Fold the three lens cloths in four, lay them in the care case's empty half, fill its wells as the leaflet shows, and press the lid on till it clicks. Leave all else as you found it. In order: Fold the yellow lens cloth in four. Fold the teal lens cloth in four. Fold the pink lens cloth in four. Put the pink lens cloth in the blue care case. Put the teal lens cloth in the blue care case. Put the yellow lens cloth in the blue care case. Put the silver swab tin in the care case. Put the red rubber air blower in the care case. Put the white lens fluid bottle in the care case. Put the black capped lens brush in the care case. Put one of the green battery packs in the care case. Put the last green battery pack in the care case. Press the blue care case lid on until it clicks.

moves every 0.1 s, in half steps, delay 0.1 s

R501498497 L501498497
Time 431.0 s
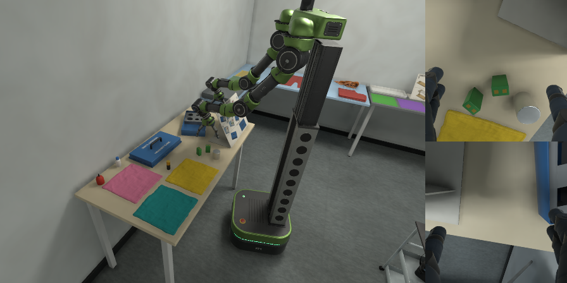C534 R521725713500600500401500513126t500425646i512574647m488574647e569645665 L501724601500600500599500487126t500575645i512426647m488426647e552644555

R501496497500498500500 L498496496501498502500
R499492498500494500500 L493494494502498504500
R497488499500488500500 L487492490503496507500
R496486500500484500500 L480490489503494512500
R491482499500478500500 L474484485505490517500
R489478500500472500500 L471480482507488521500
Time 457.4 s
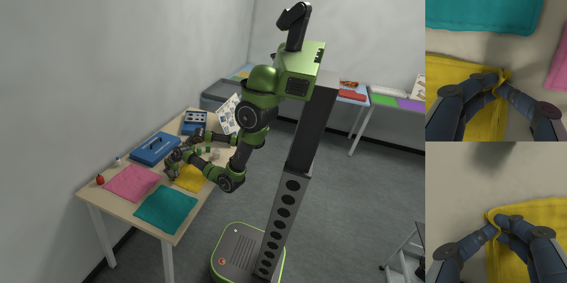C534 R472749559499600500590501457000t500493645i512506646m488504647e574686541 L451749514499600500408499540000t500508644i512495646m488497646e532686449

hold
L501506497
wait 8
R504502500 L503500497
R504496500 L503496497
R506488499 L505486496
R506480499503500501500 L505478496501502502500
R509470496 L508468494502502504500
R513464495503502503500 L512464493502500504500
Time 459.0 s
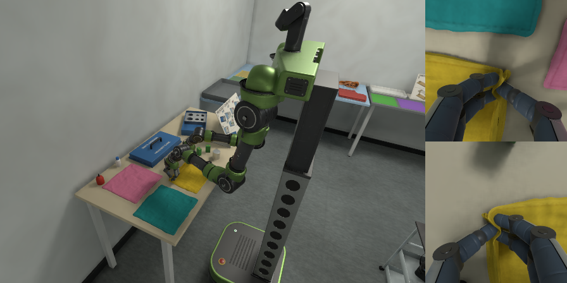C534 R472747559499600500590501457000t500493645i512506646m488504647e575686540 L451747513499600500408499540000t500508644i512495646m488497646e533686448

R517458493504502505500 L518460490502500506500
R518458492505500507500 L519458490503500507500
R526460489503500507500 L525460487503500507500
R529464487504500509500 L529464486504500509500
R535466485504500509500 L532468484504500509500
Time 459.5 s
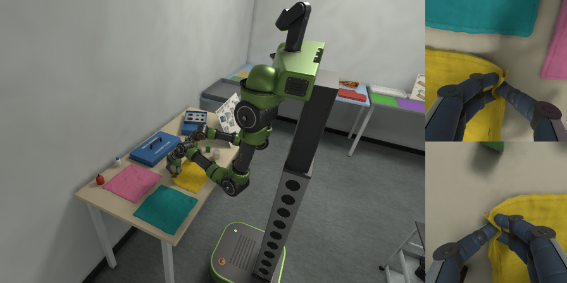C534 R476738557495600503590506457000t500493645i512506646m488504647e582687539 L455738512494600502409494540000t500508644i512495646m488497646e539687443

R537470484507500510500 L538470482505500511500
R540476483507500510500 L540474481505500511500
R542480482505500511500 L542480480505500513500
R544486481505500513500 L543486479505500513500
R544492481505500513500 L545494479505500513500
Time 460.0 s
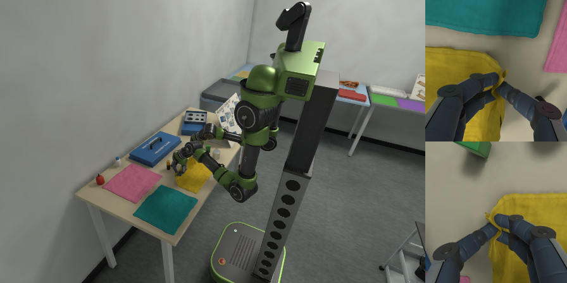C534 R484732553487599507589515457000t500493645i512506646m488504647e595687539 L463732508486599506410484540000t500508644i512495646m488497646e548687434

R546502480505500513500 L545502479505500513500
R545510479505500513500 L543510479505500513500
R543518479508500514500 L542516480507500512500
R542522480508500514500 L542522480507502512500
R540526483507500512500 L540526481505502513500
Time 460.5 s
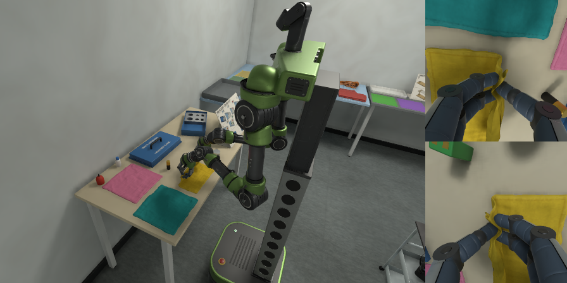C534 R493734549477597512587526458000t500493645i512506646m488504647e609685540 L472733504476597510411474539000t500508644i512495646m488497646e556685423

R539528484505500513500 L540528481505500513500
R535530485505500511500 L534530483505500513500
R531532487505500511500 L530532485505500511500
R524530490504500509500 L523532488504500509500
R518528492503500507500 L518528492503500507500t500473483
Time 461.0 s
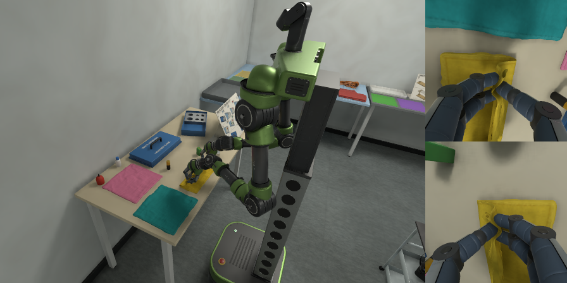C534 R501740546468593516584536459000t500493645i512506646m488504647e618683543 L480740500467593514415464538000t500508644i512495646m488497646e560683414

R513522495502500506500 L514522492502500506500
R509518496 L508518494502500504500
R506512499 L505512496
R504506500
L502502499
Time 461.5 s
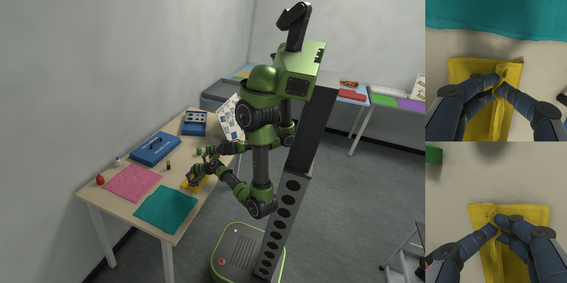C534 R502743545466592517583538460000t500493645i512506646m488504647e619682545 L481743499465592516416461537000t500508644i512495646m488497646e560682412

hold
hold
R502506499501500502500 L502506499501500502500
R504512498502500506500 L504512498502500504500
R503516497502500506500 L506516499502500506500
R503516497502498506500 L506516499502500506500
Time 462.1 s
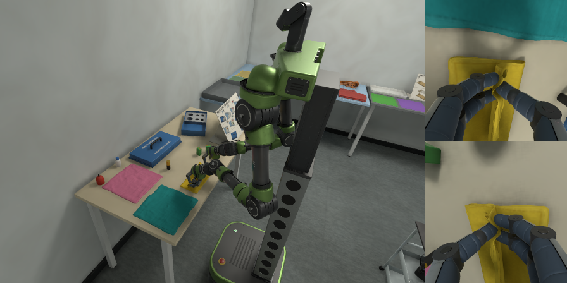C534 R502744545464592518582540460000t500493645i512506646m488504647e620682545 L482744500463592516416460537000t500508644i512495646m488497646e560682411

L504512500
hold
R502502499501500502500
hold
hold
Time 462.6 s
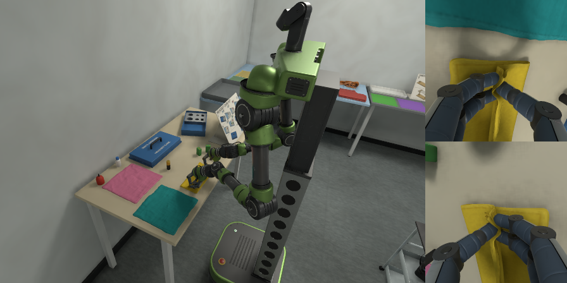C534 R503746544462591518582542461000t500493645i512506646m488504647e620682546 L482746500461591517417458537000t500508644i512495646m488497646e560682411

hold
hold
hold
L499500498
R501500502
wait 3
R502498499500502500500t500524485i500481490m500480488 Lt500477486i500518490m500519489
R502496499t500507494i500497496m500497495 L500498500501498502500t500493495i500502497m500502496
R502494499t500485500i500516500m500515499 L502496499t500513500i500484500m500482500
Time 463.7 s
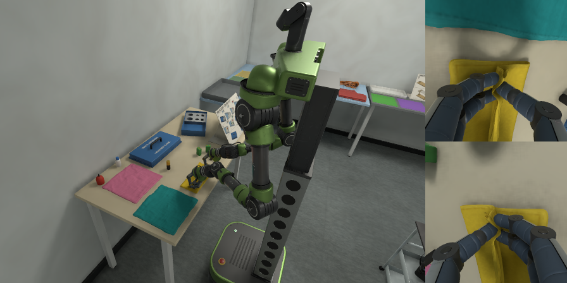C534 R503746544462591518581543461000t500493644i512506646m488505646e620682546 L482746500461591517417458536000t500508644i512495646m488497646e560682411

R504494498t500478501i500522501m500523500 L502494499t500521502i500477501m500478501
R504492498t500475502i500522501m500524501 L504492498500500500500t500523502i500476501m500475501
R505492496t500487501i500512501m500513501 L506490498t500512501i500487501m500486501
R505490496t500496500i500504500 L507490497i500496500m500495500
R507490495t500501500 L507490497
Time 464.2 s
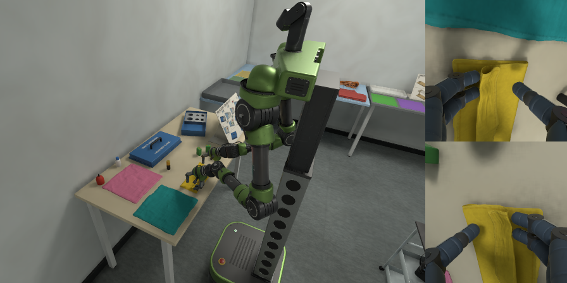C534 R503745544462591519581542460042t500470645i512528646m488528646e621682546 L483745499461590517417457536042t500530645i512471646m488471647e560682410

R509490496 L509492496t500499500i500501500
R509492496499500498500m500499500 L509492496
R509490496 L509490496499500498500
R507488497498500496500 L507488497498500496500
R507486497 L507486497
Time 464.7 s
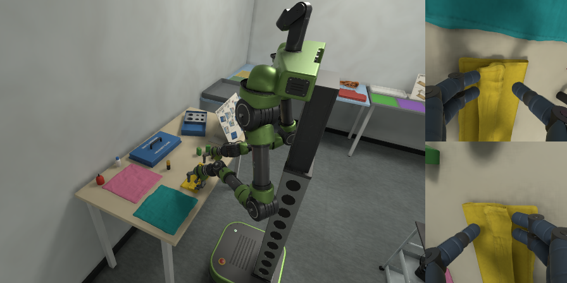C534 R505743543463591518582541460040t500471645i512528646m488528646e622681547 L485743498462591517417458536040t500529645i512472646m488472647e560681408

R506488498 L506486498
R504492498
hold
R502498499 L502498499
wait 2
R500498500499500498500t500508500i500492500m500492500 L498498501499500498500t500492500i500508500m500509500
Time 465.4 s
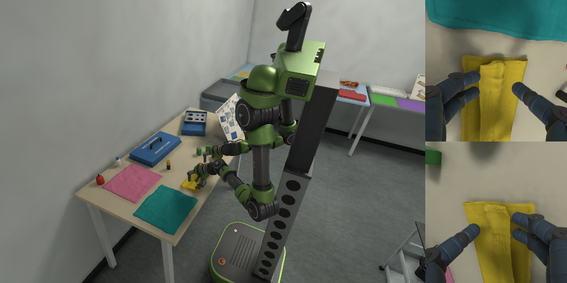C534 R506741543463591518582541460040t500471645i512528646m488528646e623681548 L485741498462591516416459536040t500529645i512472646m488472647e560681408

R496498500498500494500t500511500i500489500m500488500 L497498503498500494500t500488500i500512500m500512500
R492496501496500491500t500511500i500489500m500488500 L495496504496500491500t500488500i500512500m500512500
R489496500495500487500t500503499i500498499m500497499 L492496508495500487500t500496499i500503499m500504499
R486496502493500483500t500512496i500490497m500491497 L489496511494502485500t500487495i500510497m500511496
R483496501490500482500t500501500i500499500m500499500 L488496512492502482500t500497499i500503499m500503499
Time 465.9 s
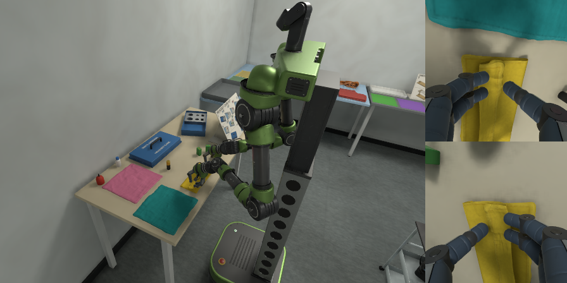C534 R504741543470594515585533459016t500483644i512517645m488516645e619682545 L484741499469594514414466537014t500515644i512484646m488485646e560682412

R482496503490500481500t500510497i500492498m500492498 L485496511491502478500t500491497i500508498m500508498
R480496504489500479500t500498503i500501502m500501502 L483496512490500476500t500504503i500498502m500497502
R479498507488500477500t500504499i500497499m500497499 L481498512490500476500t500499500i500501500m500501500
R478500509487500475500t500511495i500491497m500491497 L481500510490500476500t500505503i500497502m500496502
R478504509487500475500t500497501i500501501m500502501 L479504511490500476500
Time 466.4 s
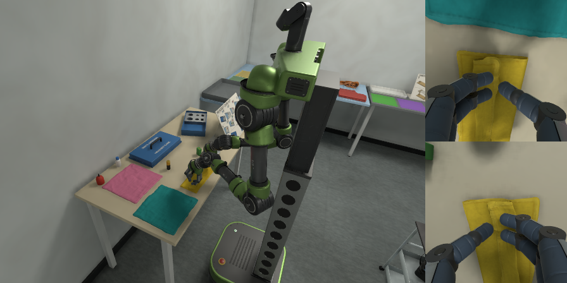C534 R501740544484598508589517457006t500489644i512512645m488511645e609685541 L481740501484598507410482540007t500512644i512488646m488488645e556685422

R478508509490500476500 L479508511490500476500
R482514508492500482500 L482514510491500480500t500502500
R487520505494500485500 L485520506492500486500
R493524503 L493522503
R498522501 L498522501498500496500
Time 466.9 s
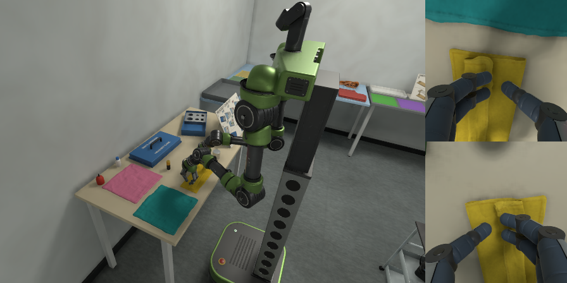C534 R497744546500600500590501456012t500485645i512514646m488514647e599687539 L477744503499600500408499540013t500516645i512486647m488486647e550687431

R502518499 L502518499
R502512499 L501514497
R502508499 L502508499
hold
hold
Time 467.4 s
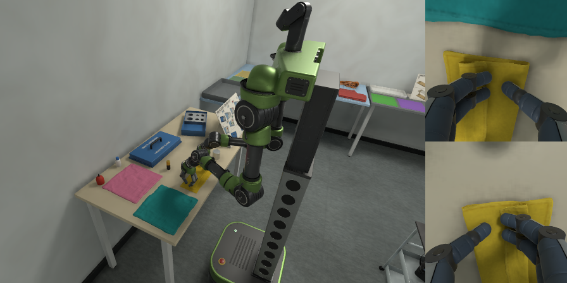C534 R497747546500600500590500456012t500485645i512514646m488514647e598687539 L477747503500600500408500540013t500516645i512486647m488486647e550687432

hold
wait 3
L502498499
R503498497
hold
hold
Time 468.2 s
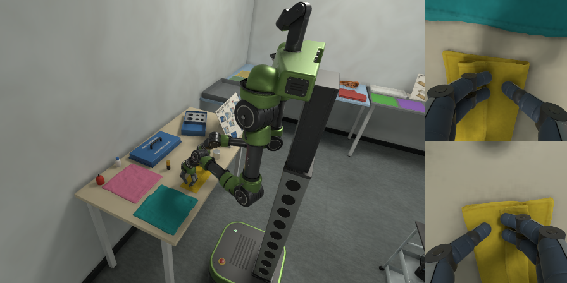C534 R497747545500600500590500456012t500485645i512514646m488514647e598687539 L477747503500600500408500540013t500516645i512486647m488486647e550687431

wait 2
R500500500 L502500499
R500502500 L502502499
hold
R502504499 L502502499
L502504499
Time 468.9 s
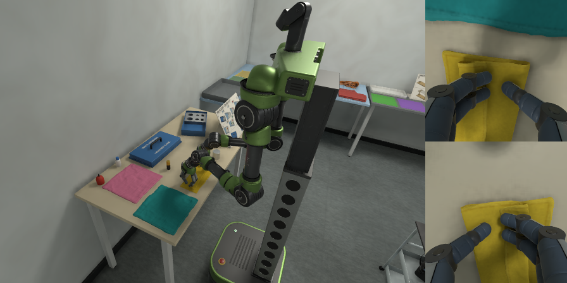C534 R496748545500600500590500456012t500485645i512514646m488514647e598687539 L477747503500600500408500540013t500516645i512486647m488486647e550687431

R502504499
R502504499 L502504499
hold
Li500499500
R502502499i500501500m500501500
hold
Ri500501501
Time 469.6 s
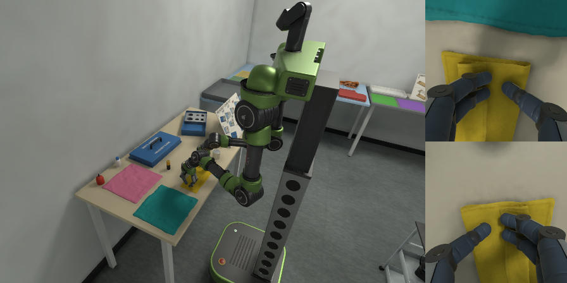C534 R497748545500600500590500456012t500485645i512514646m488514646e598687539 L477748503500600500408500540013t500516645i512486646m488486647e550687432

hold
Rt500495500i500506501m500506500 Lt500504500i500494500m500495500
R504502498t500487500i500516500m500516500 L504502498t500513500i500483500m500484500
R506502498t500479500i500528499m500527499 L506502498t500520500i500472499m500473499
R507502497t500475500i500538498m500536498 L507502497t500526500i500463498m500464498
R509502496t500474500i500541496m500540496 L509500496t500530500i500460496m500460496
R511502495t500483500i500533495m500532495 L508500494t500528499i500467495m500467495
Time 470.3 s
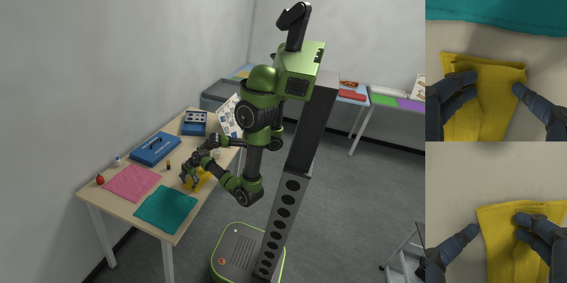C534 R497748545500600500590500456066t500461646i512544646m488544646e599687539 L478748503500600500408500540062t500536645i512457645m488457646e550687431

R512500497i500522496m500520496 L507500495t500523497i500478495m500478495
R509500496i500510498m500497502 L507500497t500514497i500500501m500503501
R507500497i500495502m500486504 L507500497t500504499i500514504m500514504
R507502497i500484505m500484504 L509500496t500493502i500516505m500516505
R509502496i500482504m500489502 L509502496t500489502i500512503
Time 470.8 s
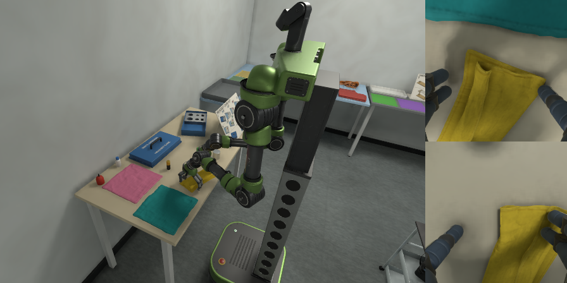C534 R499749544500600500590500456095t500448646i512564644m488557645e600687539 L479749502500600500408500540100t500561644i512443645m488444645e551687430

R509504496i500484503m500491502 L509502496m500505501
R509504496i500487502m500493501 L509502496
R509504496i500489502m500494501 L509504496t500497501
R509504496i500490502 L509504496t500494500i500504500m500504500
R507504497i500491501 L507502497t500492500i500506500m500505500
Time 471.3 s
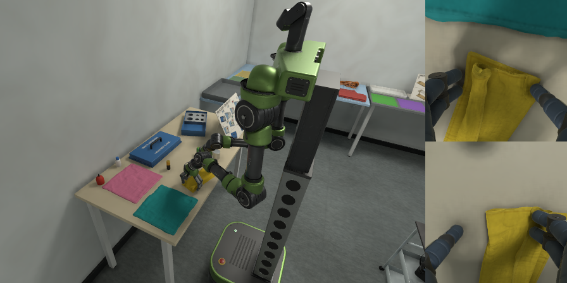C534 R501748543501600500590499456084t500448646i512551647m488548647e602686539 L481749502500600500408500540085t500552645i512450647m488450646e552686428

R507504497 L509502496t500494500i500504500
R507504497m500501500 L507502497t500496500i500504500m500504500
R509502496 L509502496t500497500i500503500m500503500
R509502496i500496501m500503500 L509502496
R509504496i500498501m500504500 L509502496i500502500m500502500
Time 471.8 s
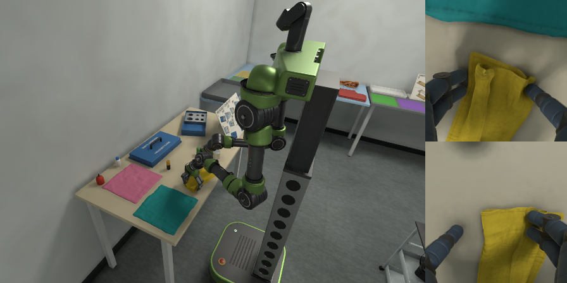C534 R502748543501600500590499456081t500448646i512546647m488547647e603686539 L482749501500600501408499540074t500546645i512456647m488455646e553686427

R509504496 L508502494
R511502495i500501500m500504500 L508502494t500498501
R511504495i500503500 L508504494i500501500m500501500
R511504495i500504500m500503500 L509502496
R511504495i500505500 L511504495
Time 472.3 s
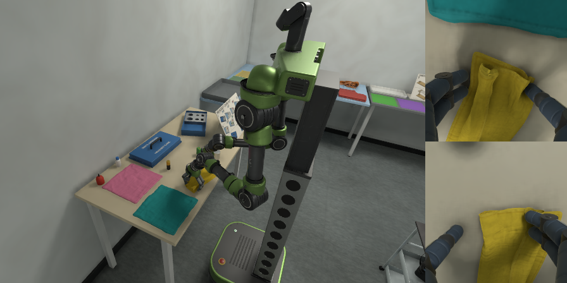C534 R503748542501600500590499456083t500448646i512546647m488550647e605686540 L484749500499600501409499540072t500546645i512457646m488457646e554686426

R509502496i500505500m500503499 L509502496
R507502497i500505500m500502499 L507502497
R506504498i500504500 L506502498
Ri500504500 L506504498
hold
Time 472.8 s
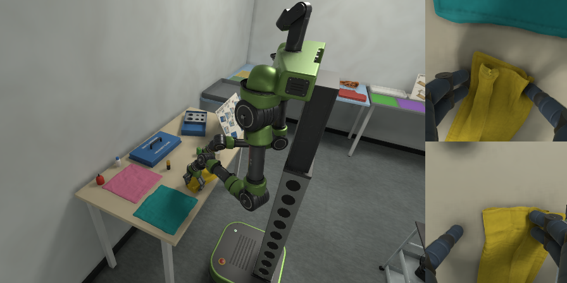C534 R504748542501600500590500456086t500448646i512550647m488552646e606686540 L485749500499600501408499540071t500545646i512457647m488457646e555686425

R504502500m500499500
hold
Ri500501500m500499501
Rm500499501
R502502499m500499501 L501502497
R502500499 L501498497
R502496499i500500501m500498500 L502494499
R502490499 L502486499
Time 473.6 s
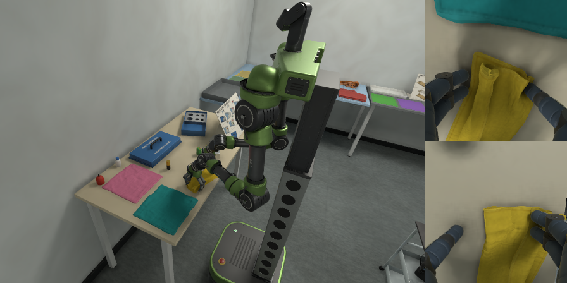C534 R505748542501600500590499456086t500448646i512552646m488551647e606686540 L485749500500600500408499540071t500545646i512457647m488457646e555686425

R502486499i500499500 L500476500t500503500i500496500m500496500
R500480500501498502500 L501468502497500499500t500508500i500492500m500493500
R500476500m500501500 L497464503t500507500m500493500
R496472502 L489466509
R493472503 L477470516
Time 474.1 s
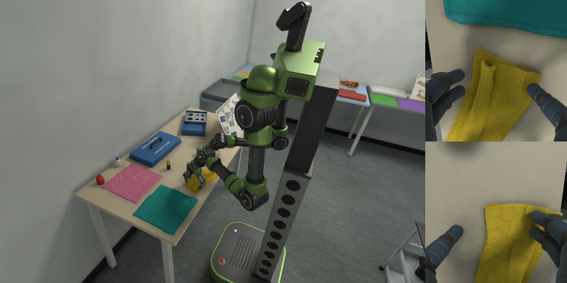C534 R504744542500600500590500457085t500448646i512551647m488550647e606686540 L485743500500600499408501540083t500551646i512451647m488451647e554686426

R487476505 L468478522
R480480509 L464486524
R476486510 L463492526
R475490513 L463496525
R477496512 L464498524
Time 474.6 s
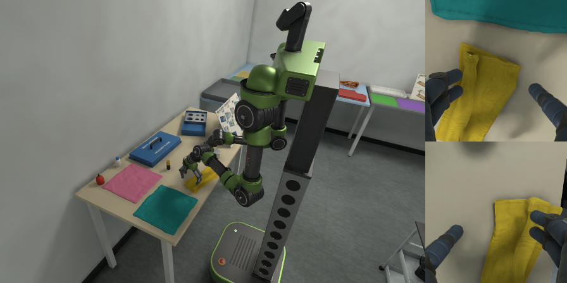C534 R501740543500600500590500457085t500448646i512551647m488551647e602686539 L478739505501600499408501540085t500551646i512450647m488450646e548687433

R476496510 L466500521
R480498509 L471500519
R483498507 L476500515
R487498505 L481500512
R491500504 L486500508
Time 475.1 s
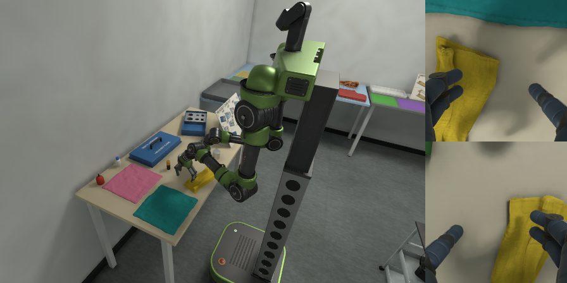C534 R496739546500600500590500457085t500448646i512551647m488551647e598687539 L471740510501600499408501540085t500551646i512450647m488450646e544687439

hold
hold
hold
hold
R502504499 L496502502
R500510500 L492506506503500501500
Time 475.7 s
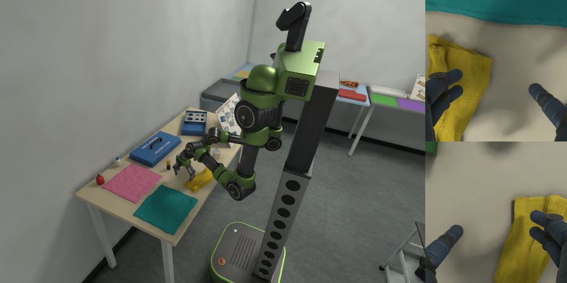C534 R495740546500600500590500457085t500448646i512551647m488551647e597687539 L469740511500600499408501540085t500551646i512450647m488450646e543687440

R499518498 L484512509
R499524498498500501500 L482520510
R498528496 L483526512
R499528498 L487530510
R499524498 L492526508
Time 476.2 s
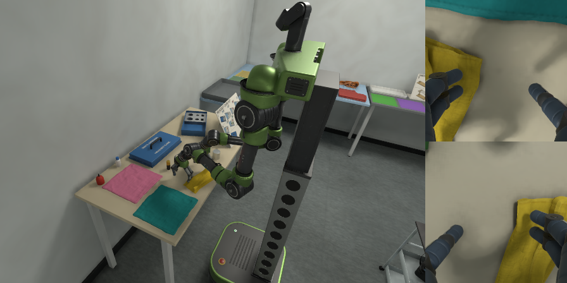C534 R494745546500600500590500457085t500448646i512551647m488551647e597687539 L465745513500600500408500540085t500551646i512450647m488450646e540687443

R501518497 L495522504
hold
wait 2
R500500500
hold
hold
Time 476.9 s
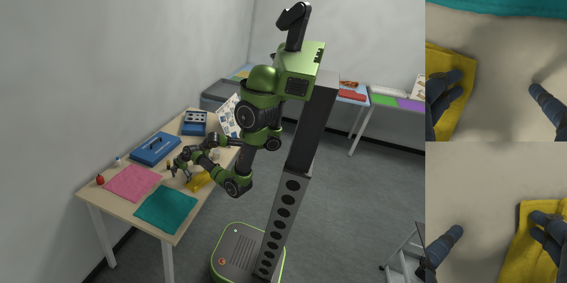C534 R494748546500600500590500457085t500448646i512551647m488551647e596687539 L464747514500600500408500540085t500551646i512450647m488450646e539687443

R502500499 L502500499
L502502499
R502502499
R502502499 L502504499
R502502499
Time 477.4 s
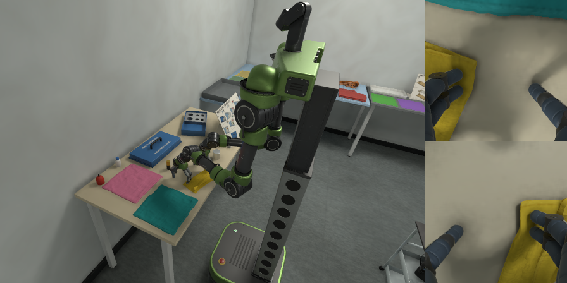C534 R494748546500600500590500457085t500448646i512551647m488551647e596687539 L465748514500600500408500540085t500551646i512450647m488450646e539687443

R502502499 L502502499
R502502499
L502500499
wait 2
L504500498
R504500498i500499500 L506502498
R506502498 L508502494
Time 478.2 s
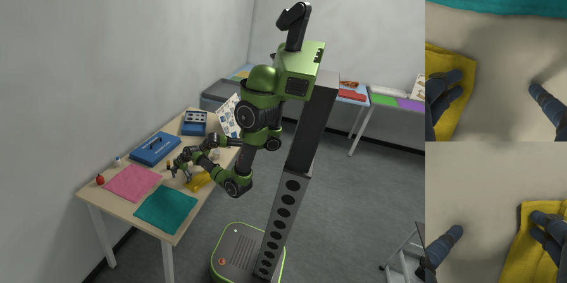C534 R494748546500600499590500457085t500448646i512551647m488551647e596687539 L465749513500600500409500540085t500551646i512450646m488450646e540687443

R509502496502502499500 L511500491
R511500495 L516502487
R514502492 L520502485
R516502491i500501500 L523502484501498502500
R517502493 L525502483
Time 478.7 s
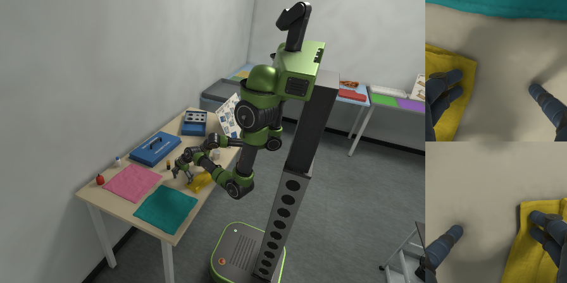C534 R496749545500600500590500456085t500448646i512550646m488551647e598687539 L468749511500600500408500540085t500551646i512450646m488450646e542687440

R518502492 L527502482
R518502492 L529502481
R518502492 L529502481i500498501
R518502492 L529502481
R518502492m500500499 L530502483
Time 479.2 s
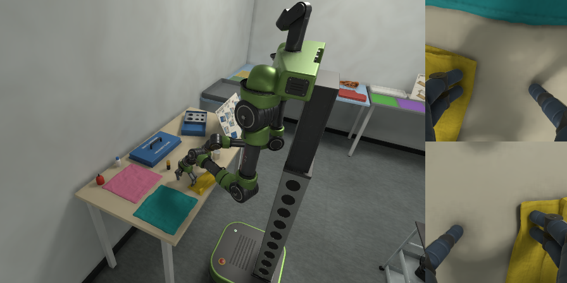C534 R499749543500600500590500456085t500448646i512550646m488551647e601687539 L473749508500600500408500539085t500551646i512450647m488450646e547687435

R520502491i500502501 L530504483i500499500
R520502491 L530502485
R518502492i500502500 L530502485m500499501
R518502492m500500501 L530502485
R518502492 L530502485
